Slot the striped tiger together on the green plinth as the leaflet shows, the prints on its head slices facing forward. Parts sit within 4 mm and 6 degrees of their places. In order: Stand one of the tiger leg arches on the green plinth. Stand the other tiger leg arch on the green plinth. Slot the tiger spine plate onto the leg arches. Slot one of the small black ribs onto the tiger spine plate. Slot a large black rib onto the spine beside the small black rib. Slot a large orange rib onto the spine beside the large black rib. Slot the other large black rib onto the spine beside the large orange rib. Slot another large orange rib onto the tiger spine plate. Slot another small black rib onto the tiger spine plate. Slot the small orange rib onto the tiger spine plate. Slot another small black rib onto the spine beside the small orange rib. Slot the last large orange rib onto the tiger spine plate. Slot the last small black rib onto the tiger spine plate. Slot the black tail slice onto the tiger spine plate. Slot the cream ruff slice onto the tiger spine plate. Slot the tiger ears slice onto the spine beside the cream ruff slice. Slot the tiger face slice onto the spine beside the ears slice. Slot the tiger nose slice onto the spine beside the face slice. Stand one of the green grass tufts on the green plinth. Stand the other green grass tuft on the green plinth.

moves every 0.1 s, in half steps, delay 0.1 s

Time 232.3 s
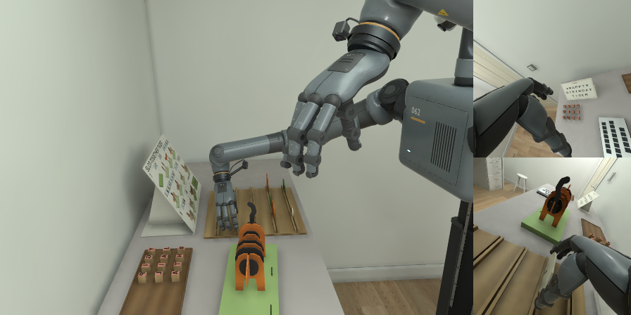C520 R490662536521598501492503400089t516494624i528599625m506599625r483599621e562591555 L530541366500600500582500557096t517513622i529394623m506393625r482393621e627526347

hold
Rt500504500i500496500m500495500r500495500
hold
Rt500504500i500497500m500495500r500495500
Rt500499500i500501500m500500499r500495500
Rt500501500i500499500m500501500
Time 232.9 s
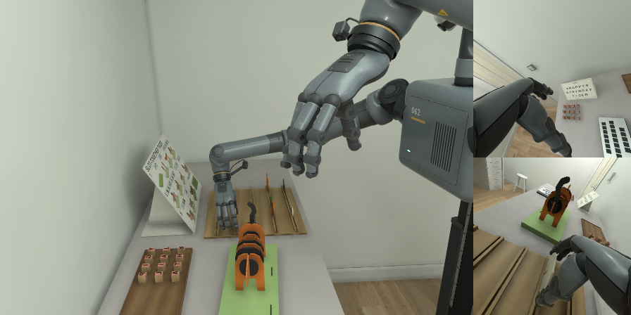C520 R490662536521598501492503400081t517497624i528596625m506595625r483594621e562591555 L530541366500600500582500557096t517513622i529394623m506393625r482393621e627526347

Ri500499500m500501500r500498500
Rt500502500m500499500
Rr500499500
Rt500502500i500498500
hold
Rm500499500r500499500
Rm500502500r500502500
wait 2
Rm500502500r500502500
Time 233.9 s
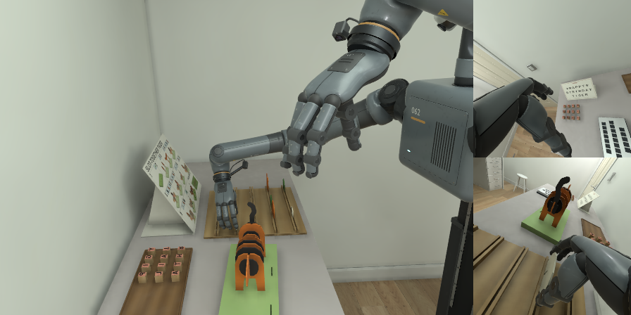C520 R490662536521598501492503400081t516498623i528596625m506596624r483592621e562591555 L530541366500600500582500557096t517513622i529394623m506393625r482393621e627526347

Rm500502500r500502500
Rm500502500r500502500
Rm500502500r500502500
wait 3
R500486500m500511499r499510499
R500466500
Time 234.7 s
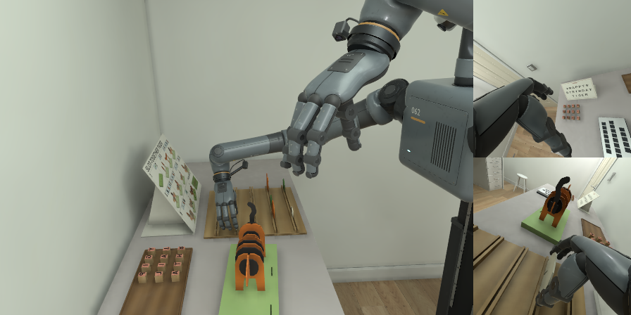C520 R490662536521598501492503400083t516498623i528596625m506599624r483595621e562591555 L530541366500600500582500557096t517513622i529394623m506393625r482393621e627526347

R499440498m500509499r499509499
R501416498m500506499r499507499
R502402491m500505500r499506499
R498394484m500504500r500505499
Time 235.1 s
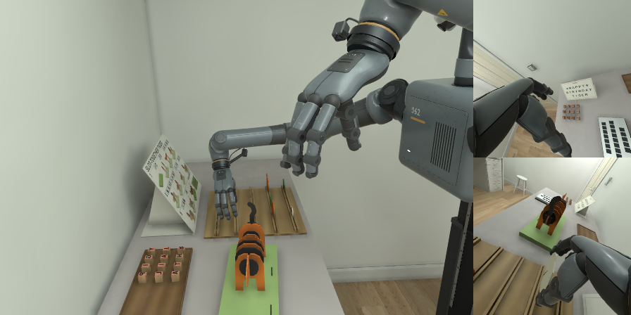C520 R490647536521598501492503400089t516498623i528596625m506612623r482608620e565588560 L530541366500600500582500557096t517513622i529394623m506393625r482393621e627526347

R496396470
R492402457
R490414441499502498500
R488432425499508498500
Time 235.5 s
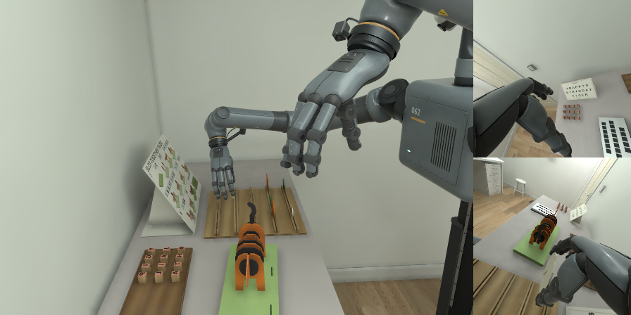C520 R488625529521598501492503400091t516498623i528596625m506615623r482611619e565583564 L530541366500600500582500557096t517513622i529394623m506393625r482393621e627526347

R487456423500520500500
R487478429498530501500e500502500
R488492435498536501500
R490498441498538501500
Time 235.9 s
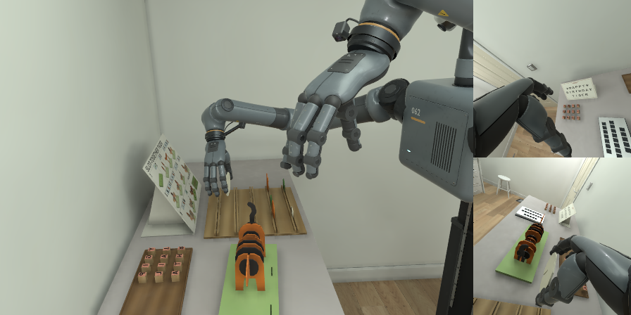C520 R486617512521598498475503403091t516498623i528596625m506615623r482611619e563582562 L530541366500600500582500557096t517513622i529394623m506393625r482393621e627527347

R494502439500538500500
R496502439500538500500
R500500438499538502500
R501500437499538502500
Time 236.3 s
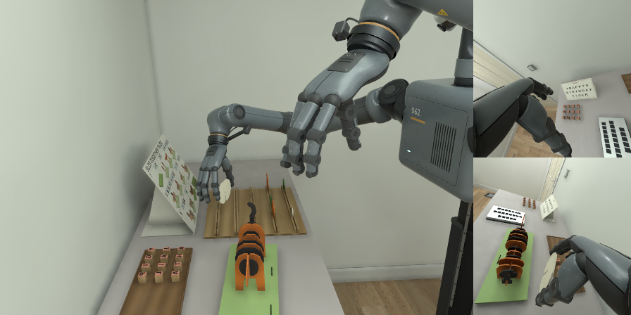C520 R484617499519598492448504414091t516498623i528596625m506615623r482611619e564585562 L530541366500600500582500557096t517513622i529394623m506393625r482393621e627527347

R504500439500536500500
R508502440500536500500
R510500439500538500500
R512500439500538500500
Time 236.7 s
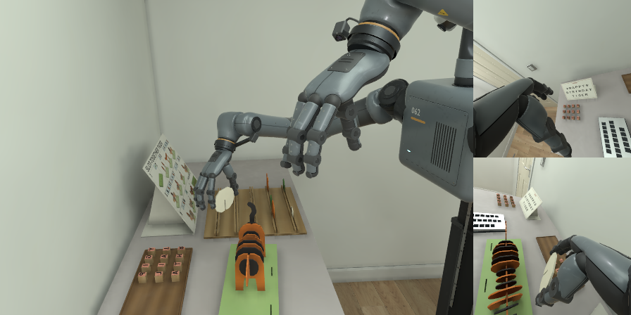C520 R485617485516598488427503432091t516498623i528596625m506615623r482611619e565588561 L530541366500600500582500557096t517513622i529394623m506393625r482393621e627527347

R515500440501538502500
R517500441499538502500
R520500443498538501500
R523502442500538500500
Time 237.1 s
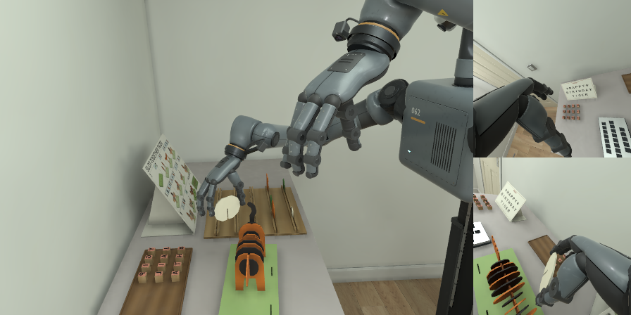C520 R488617472511598484410503456091t516498623i528596625m506615623r482611619e564592557 L530541366500600500582500557096t517513622i529394623m506393625r482393621e627527347

R523502442500538500500
R525500441500536500500
R526502443500536500500
R528502443500538500500
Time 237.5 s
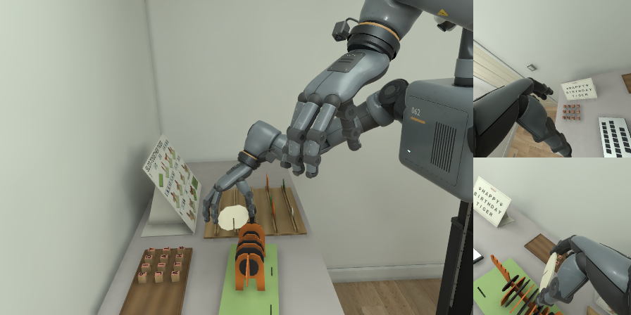C520 R493617459506598481402503482091t516498623i528596625m506615623r482611619e563597548 L530541366500600500582500557096t517513622i529394623m506393625r482393621e627527347

R528504443500538500500
R526506443502536499500
R526512443502530499500
R526520445500524500500
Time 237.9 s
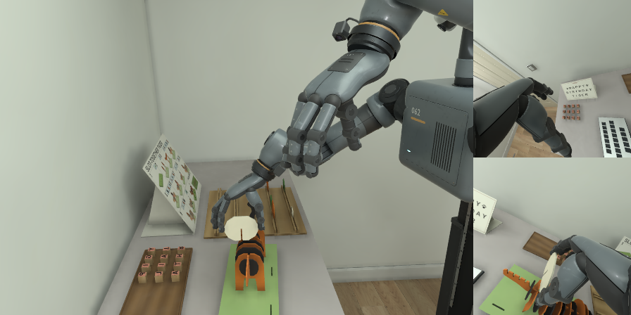C520 R499618447501598481401503510091t516498623i528596625m506615623r482611619e560600534 L530541366500600500582500557096t517513622i529394623m506393625r482393621e627527347

R517524464
R507522488
R501514502500500500500
hold
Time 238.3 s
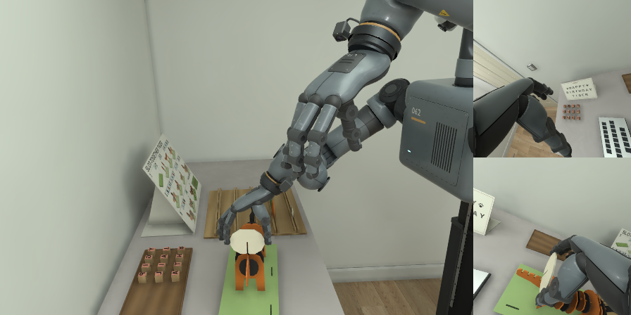C520 R502623441499598481402502518091t516498623i528596625m506615623r482611619e561602526 L530541366500600500582500557096t517513622i529394623m506393625r482393621e627527347

hold
hold
hold
R500504500e497496505
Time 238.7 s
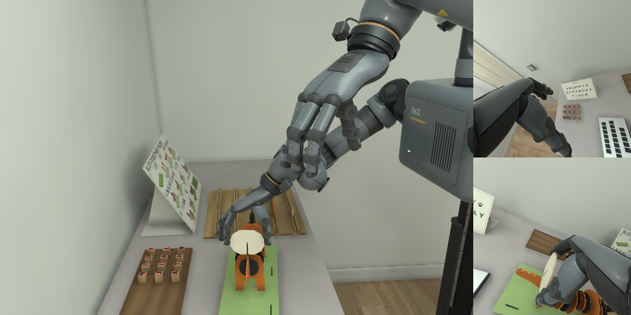C520 R502623441499598481402502518091t516498623i528596625m506615623r482611619e561602526 L530541366500600500582500557096t517513622i529394623m506393625r482393621e627527347

R501508502
R501514502
R500520500
R500522500
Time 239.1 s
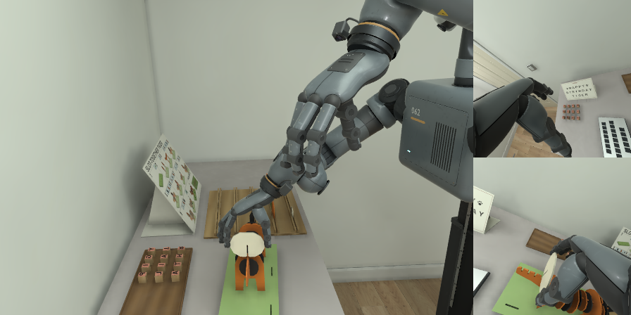C520 R502625441499598481402502518091t516498623i528596625m506615623r482611619e561602527 L530541366500600500582500557096t517513622i529394623m506393625r482393621e627527347

R500520500
R501520502
R501522502
R500522500
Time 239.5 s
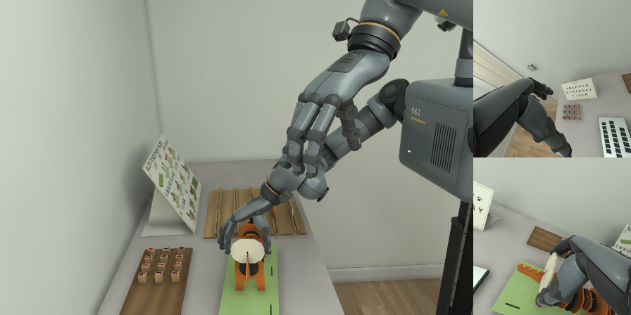C520 R502630441499598481402503518091t516498623i528596625m506615623r482611619e562603528 L530541366500600500582500557096t517513622i529394623m506393625r482393621e627527347

R500520500
R500520500
R500522500
R500522500
